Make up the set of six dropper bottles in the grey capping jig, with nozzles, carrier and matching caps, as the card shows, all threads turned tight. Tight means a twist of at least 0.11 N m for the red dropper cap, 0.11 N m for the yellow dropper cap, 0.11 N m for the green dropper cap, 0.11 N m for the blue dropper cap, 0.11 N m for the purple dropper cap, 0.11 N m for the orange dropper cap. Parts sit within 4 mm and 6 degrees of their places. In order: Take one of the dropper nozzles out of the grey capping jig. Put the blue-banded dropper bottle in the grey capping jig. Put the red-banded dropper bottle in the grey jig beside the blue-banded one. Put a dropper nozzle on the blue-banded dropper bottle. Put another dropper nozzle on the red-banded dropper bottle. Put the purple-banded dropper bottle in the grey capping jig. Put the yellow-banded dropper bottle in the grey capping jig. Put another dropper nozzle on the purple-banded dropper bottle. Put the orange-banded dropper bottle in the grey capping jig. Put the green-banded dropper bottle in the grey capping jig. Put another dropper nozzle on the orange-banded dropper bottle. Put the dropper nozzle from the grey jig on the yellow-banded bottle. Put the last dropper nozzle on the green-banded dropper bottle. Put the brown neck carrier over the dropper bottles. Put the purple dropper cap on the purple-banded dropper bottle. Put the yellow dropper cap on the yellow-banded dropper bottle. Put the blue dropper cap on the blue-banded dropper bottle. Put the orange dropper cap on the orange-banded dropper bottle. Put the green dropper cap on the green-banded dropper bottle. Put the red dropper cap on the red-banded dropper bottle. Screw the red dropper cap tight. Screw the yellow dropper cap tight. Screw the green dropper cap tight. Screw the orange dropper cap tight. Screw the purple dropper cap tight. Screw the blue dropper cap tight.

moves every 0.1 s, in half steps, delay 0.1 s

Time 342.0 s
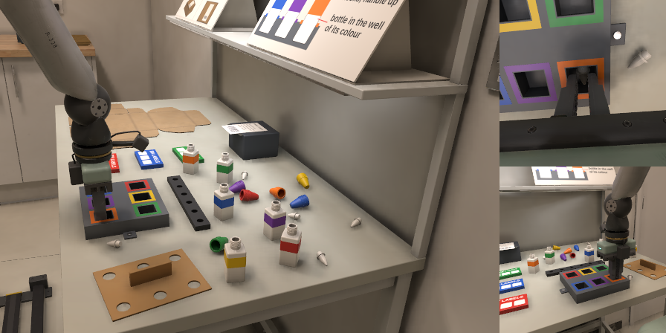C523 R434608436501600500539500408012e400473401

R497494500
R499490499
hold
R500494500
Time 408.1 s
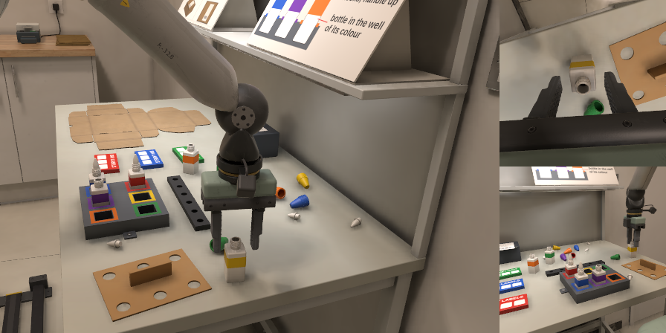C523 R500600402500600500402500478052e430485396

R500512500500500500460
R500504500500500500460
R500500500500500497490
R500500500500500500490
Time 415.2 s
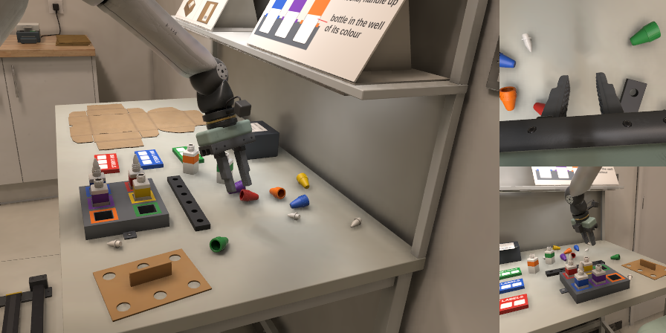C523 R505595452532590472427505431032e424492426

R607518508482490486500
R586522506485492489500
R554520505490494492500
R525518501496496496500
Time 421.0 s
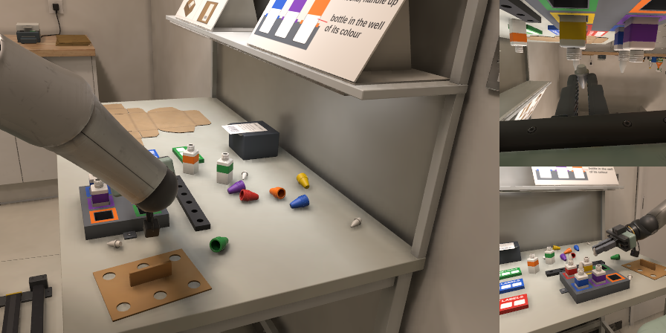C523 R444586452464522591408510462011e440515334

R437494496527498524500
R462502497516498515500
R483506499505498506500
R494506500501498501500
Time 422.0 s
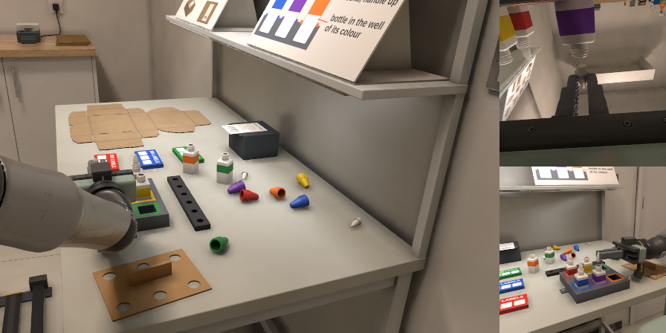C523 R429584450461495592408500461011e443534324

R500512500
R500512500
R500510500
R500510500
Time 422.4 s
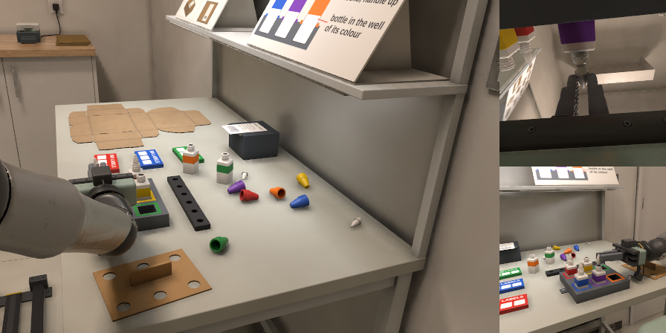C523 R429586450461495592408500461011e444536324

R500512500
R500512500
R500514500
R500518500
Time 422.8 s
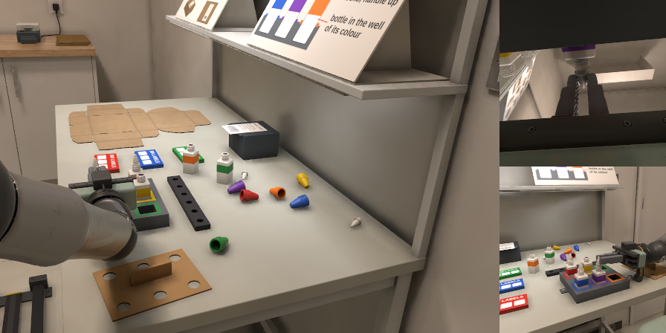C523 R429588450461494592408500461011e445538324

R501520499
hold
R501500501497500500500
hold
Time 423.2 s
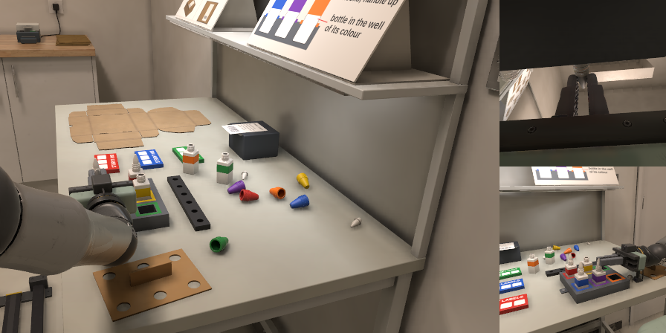C523 R429589450461492592408500461011e446541324

hold
hold
hold
hold
R501502499499500499515
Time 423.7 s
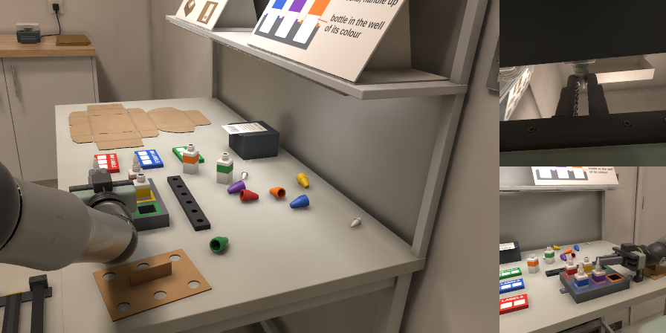C523 R429589450461493592408499461011e445539324

hold
R500500500
hold
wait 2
R501490501497500500500
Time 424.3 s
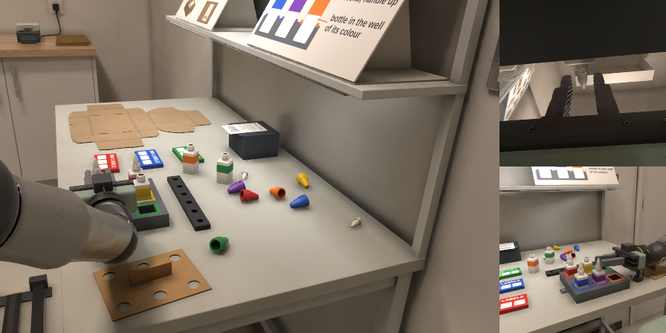C523 R429589450461494592408500461026e445539324

R501480504
R509470516487500501500
R520460528474500502500
R530464548460502501500
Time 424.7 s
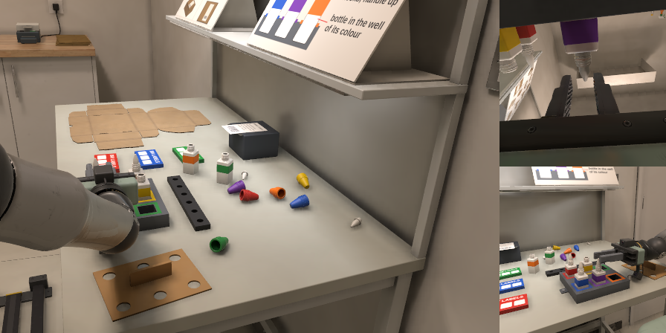C523 R430585452461499592408498461026e444532326

R541474563448504502526
R546486574439506501500
R547496579436510498500
R546502574439514498500
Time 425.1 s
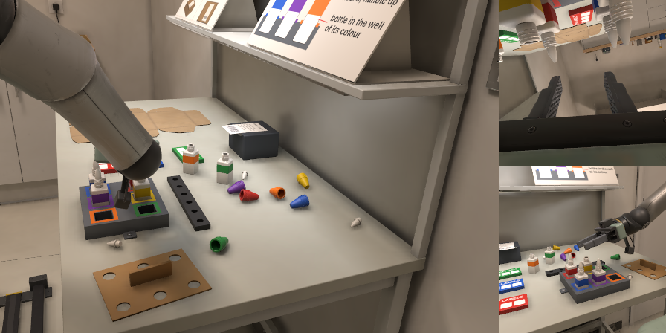C523 R439579465463534586407482467052e438499351

R543502569443514497500e448434636
R544502563448514496500e457458620
R542502559451516496500e462472613
R538500557452518495500e469486606
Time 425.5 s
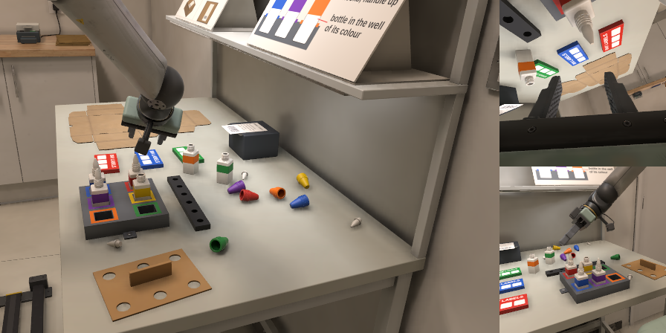C523 R447579479470565569405474483052e426483383

R540502559452518492500
R540504559451520491500
R541512560450522489500
R545524564447524486500
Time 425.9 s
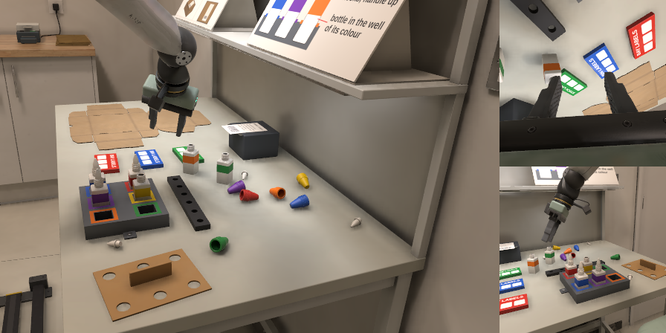C523 R457579494482590541403477508052e422482406

R547538563450522483500
R537548550458520484500
R527548532471514489500
R515538516483508494500e497538554
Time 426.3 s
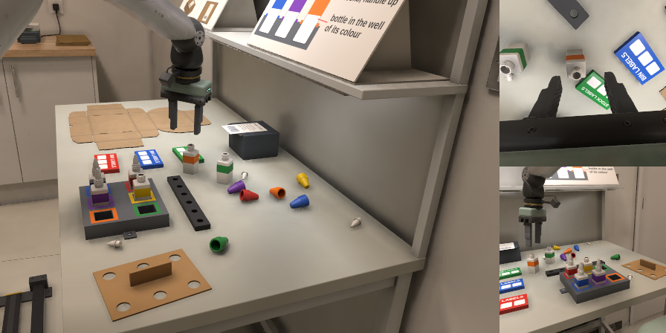C523 R466585508497600508405495529052e423494432

R507526505e493518528
hold
R501504499499500499500
hold
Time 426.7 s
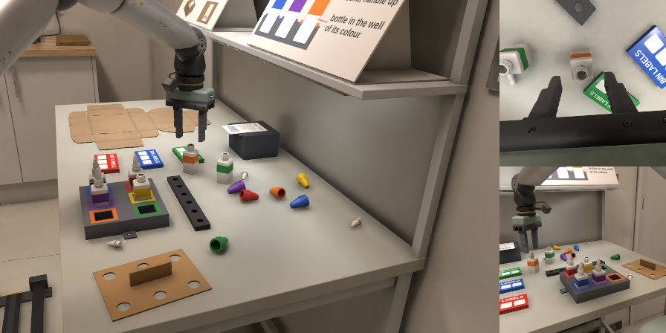C523 R468590511500600501406500533052e422499439

R500502500
hold
hold
R500516500
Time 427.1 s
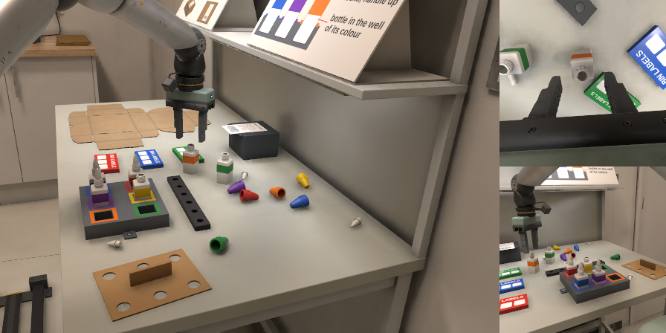C523 R468591510501600500406500533052e422500439

R501532499499500501500e496510517
R501546499e498514521
R499552501
R500542500
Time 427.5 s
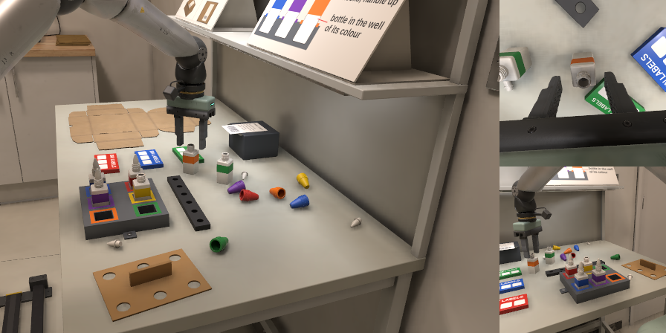C523 R468597510500600500406500533052e422502442

R500524500500498500460
R500510500500498500460
R500504500500500500460
R500502500500500500490
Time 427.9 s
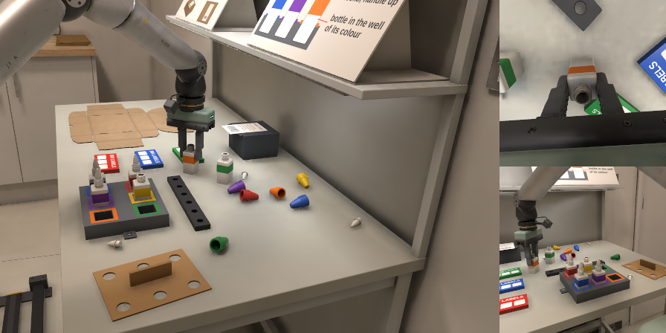C523 R468603510500600499405500532031e423504444

R500502500500500500490
R500502500500500500490
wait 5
R500494500
R499482499
R496460493
R494438487500496500500
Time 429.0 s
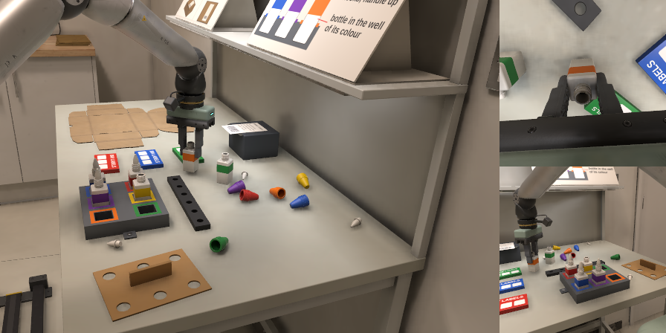C523 R468600510500600499405500532031e422503443

R488418475500492500500
R486404467501490501500
R481400458500490500500
R478406449499486501500
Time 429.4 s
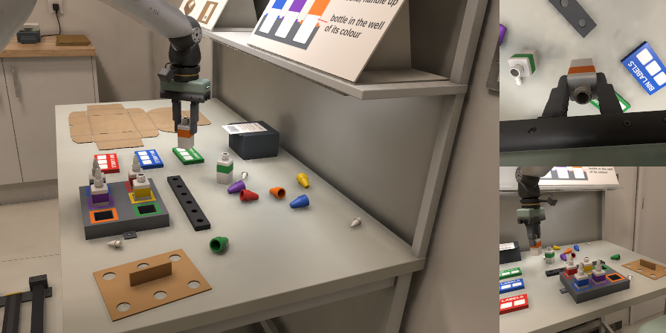C523 R465581504500600501404500527031e417493435

R470426438499482501500
R464452422499478501500
R458474406499474501500
R454490396499470501500
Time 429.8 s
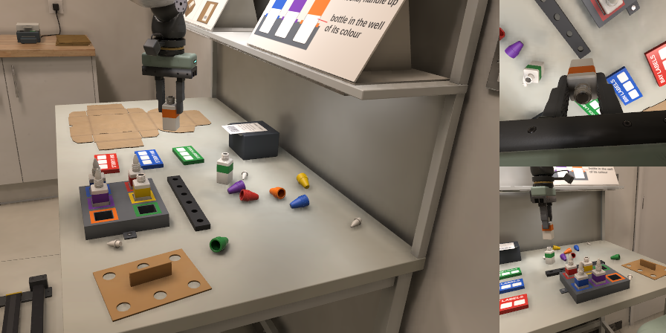C523 R458567488500600500401500511031e408481421

R453498392500468500500
R450500391500468500500
R450502391497470500500
R453508394497470500500
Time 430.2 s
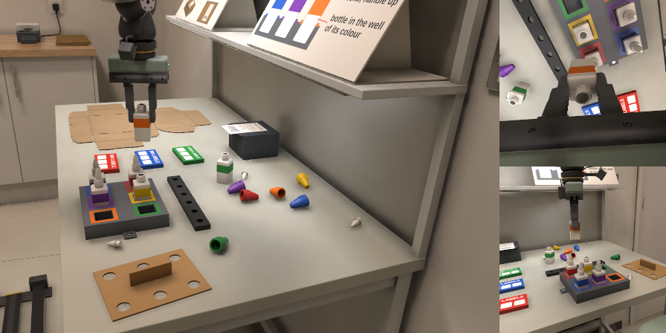C523 R447566464500600500401500487031e395472403

R458524406499472501500
R464544419499476501500
R472568436499482501500
R477584451500486500500
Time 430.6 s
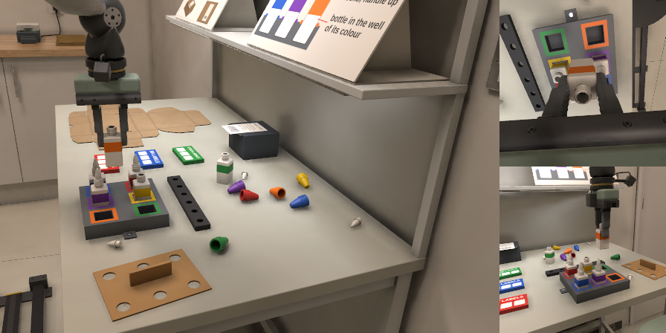C523 R438574444500600500405500468031e383469391

R483584464500490500500
R488570475500494500500
R495548486
R497526494500498500500
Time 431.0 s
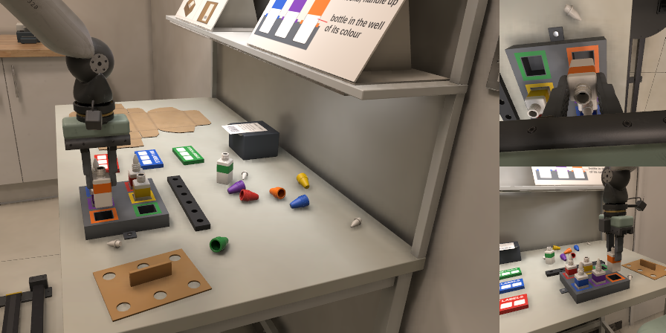C523 R435591437500600499408500461031e386469393

R499510499
hold
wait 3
R500502500
R500508500
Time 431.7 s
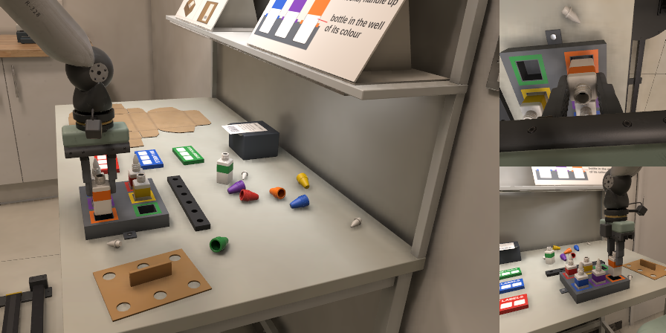C523 R435593437500600500408500461031e388469395

R500510500
R500510500
R500512500
R500512500
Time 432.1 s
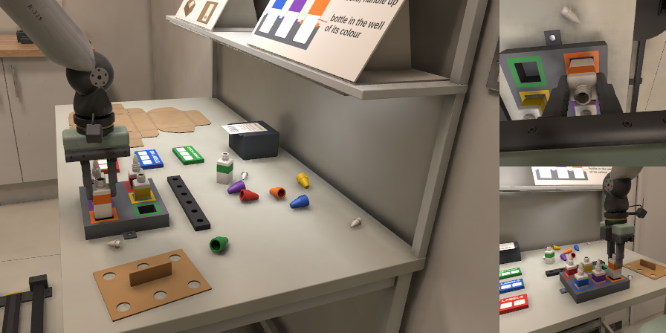C523 R435595437500600500408500461031e389470396

R500510500
R500510500
R500512500
R500512500
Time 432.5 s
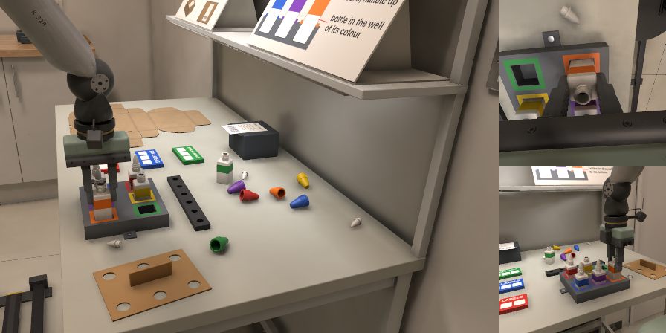C523 R435598437500600500408500461031e391470397

R500510500
R500510500
R500512500
R500510500
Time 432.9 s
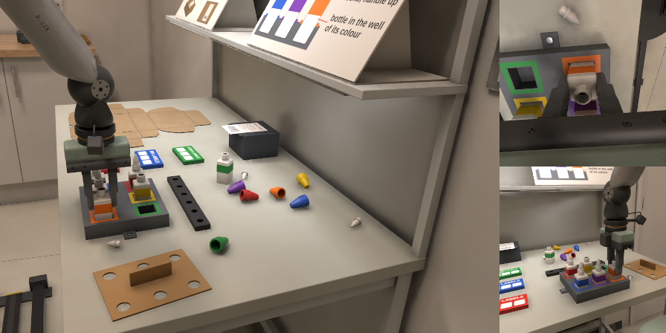C523 R435601437500600500408500461031e393471399

R500506500
hold
hold
hold
R500500500500500500512
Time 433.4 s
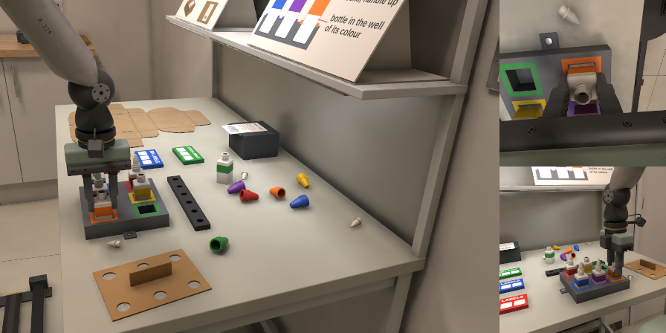C523 R435602437500600500408500461031e394471400

hold
hold
hold
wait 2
R500490500
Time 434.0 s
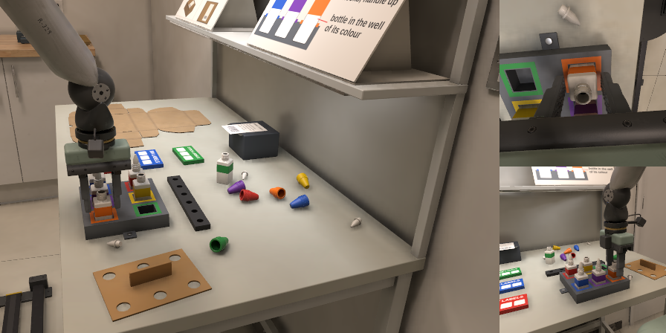C523 R435602437500600500408500461043e394471400

R501476501
R505456506500498500500
R512438513499496499500
R526432528500490497500
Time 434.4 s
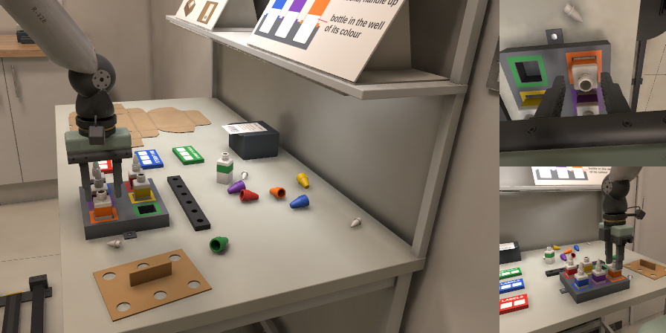C523 R436594438500600500408500460043e391470397

R540438547499482496509
R556458565496476496500
R570480580495470494500
R579494587496466493500
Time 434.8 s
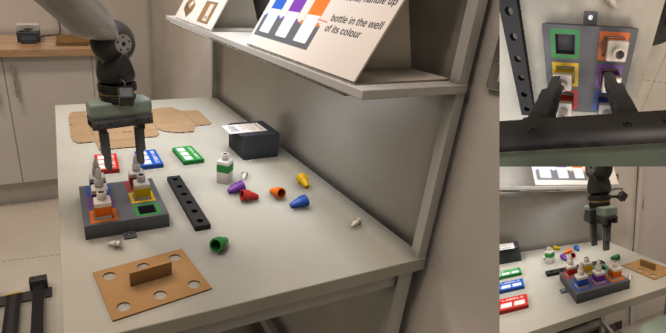C523 R446583449504600498416502446052e391470398

R581498592495466491500
R581500592495466491500
R582502593495466491500
R582502590493466493500e568550560
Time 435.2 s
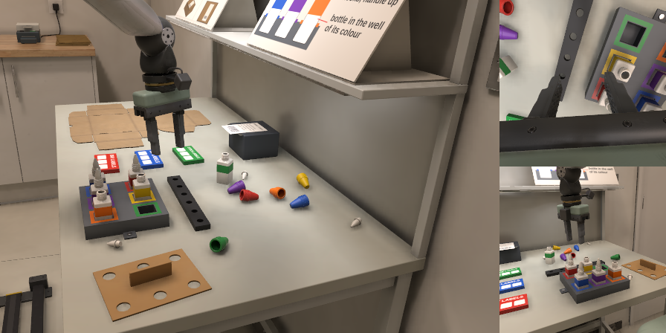C523 R464582470510599495433503426052e405477412

R581502592493466493500
R579508587493468493500
R571514581493470493500
R558526564495476494500
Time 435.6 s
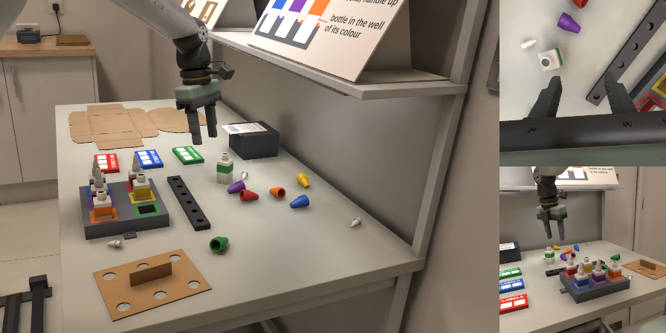C523 R482583490516598493454501411052e420489426

R542534543496482496500
R524532524
R511526509501496499500
R503514500
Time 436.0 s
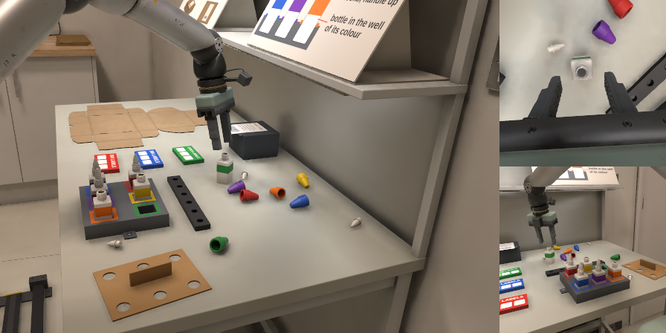C523 R490590498519598492464499407052e427500435

hold
hold
hold
hold
R503514500
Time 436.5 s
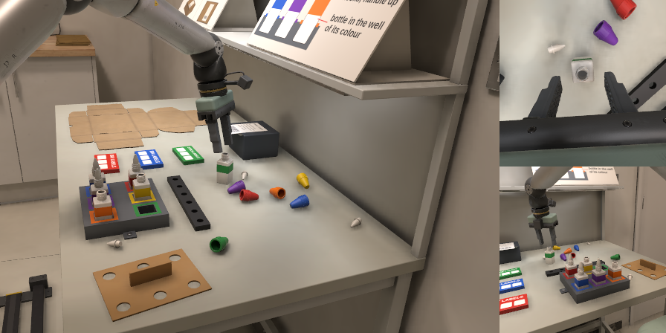C523 R490591498519598493465500406052e428500435

R504532499
R506546497
R506550497
R504540499
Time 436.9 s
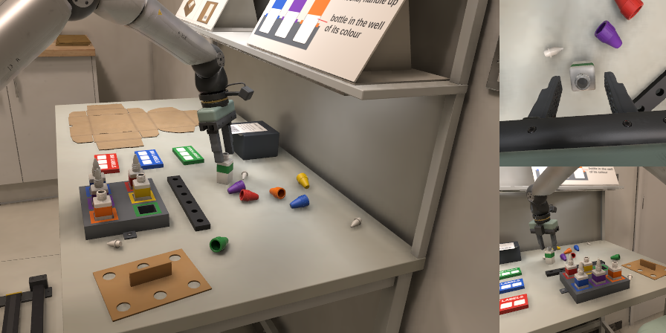C523 R491599498519598493465500406052e429503436

R503524500500500500460
R501510499500500500460
R501504499500500500460
R500500500500500500490
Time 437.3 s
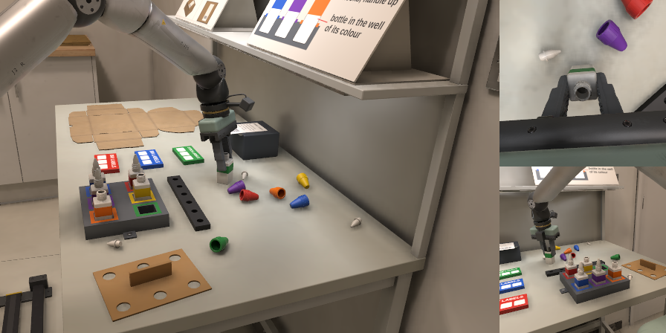C523 R491603498519598493465500406031e431505438

R500500500500500500490
R500500500500500500490
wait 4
R500492500
R497482497500502500500
R489466485500506500500
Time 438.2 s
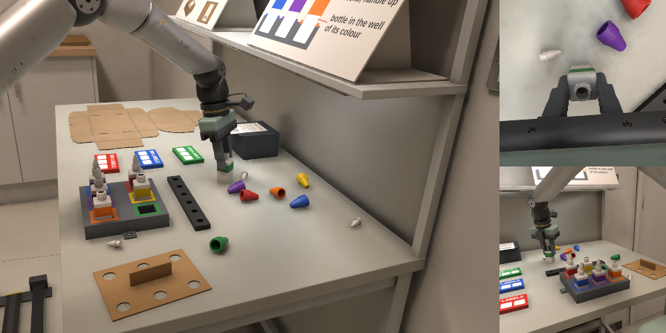C523 R491602497519598493464500407031e430505438

R480452472500512500500
R470436455501520501500
R459428440500526503500
R451426428500532503500e453436443
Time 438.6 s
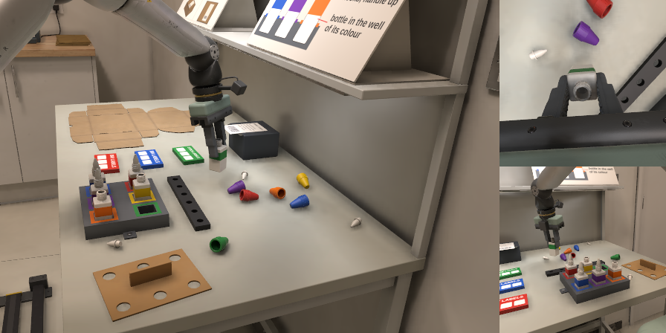C523 R486590490518598491454501411031e425496432

R447430424500534503500
R442444418499536501500
R438462413499538501500
R438490411499538501500
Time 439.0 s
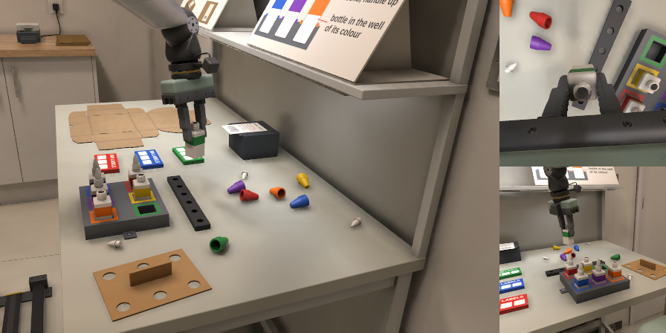C523 R475577474515598488435500424031e413482419

R441518411499538501500
R442544418497538500500
R447560427497534500500
R459562440497526500500
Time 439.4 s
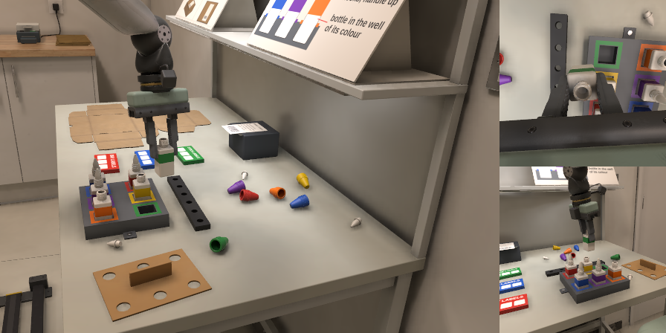C523 R460582453510598483414500450031e402475409

R470554455499518501500
R481538474500512500500
R492520488
R497508497
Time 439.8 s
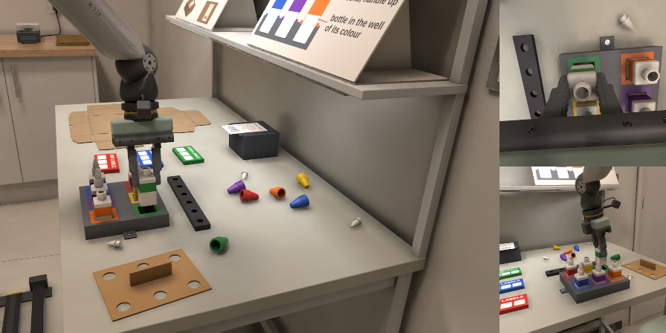C523 R455593444508598481408500461031e401475409

hold
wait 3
R500504500
R499508501
R500510503
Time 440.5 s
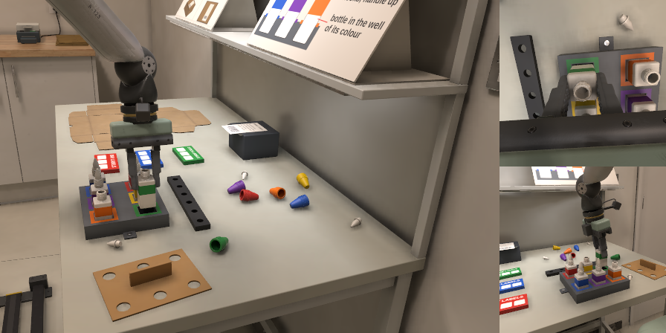C523 R454593444508598481408500461031e402475409

R500510500
R500510500
R500512500
R500512500
